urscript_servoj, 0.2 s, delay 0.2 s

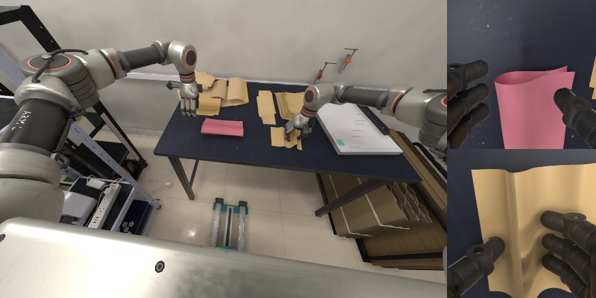R joints 95 30 -124 58 -68 66 115, 676 -277 767, 0 1 -100, 6 100 1, 33, tips 0 -24 144, 23 26 146, 0 26 146, -23 26 146. L joints 96 30 -102 61 -81 84 26, 674 222 880, 0 0 -100, 100 -7 0, 60, tips 0 40 145, 23 -38 147, 0 -38 147, -23 -37 146. Torso joints 597. Camera 124 10 1320, 61 8 -79, 13 -99 0
servoj([1.6500, 0.5294, -2.1593, 1.0148, -1.1929, 1.1492, 2.0085]) # right
rq_move(188) # right
set_thumb([0.000, -0.024, 0.144]) # right
set_index([0.023, 0.026, 0.146]) # right
set_middle([0.000, 0.026, 0.146]) # right
set_ring([-0.023, 0.026, 0.146]) # right
servoj([1.6678, 0.5162, -1.7800, 1.0655, -1.4170, 1.4712, 0.4579]) # left
rq_move(134) # left
set_thumb([0.000, 0.040, 0.145]) # left
set_index([0.023, -0.038, 0.147]) # left
set_middle([0.000, -0.038, 0.147]) # left
set_ring([-0.023, -0.037, 0.146]) # left
set_torso([0.597])

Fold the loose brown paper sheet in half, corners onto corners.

servoj([1.6584, 0.5275, -2.1644, 1.0199, -1.1993, 1.1574, 2.0168]) # right
rq_move(221) # right
set_thumb([0.000, -0.015, 0.142]) # right
set_index([0.023, 0.019, 0.145]) # right
set_middle([0.000, 0.020, 0.145]) # right
set_ring([-0.023, 0.019, 0.145]) # right
rq_move(135) # left
set_ring([-0.023, -0.038, 0.147]) # left
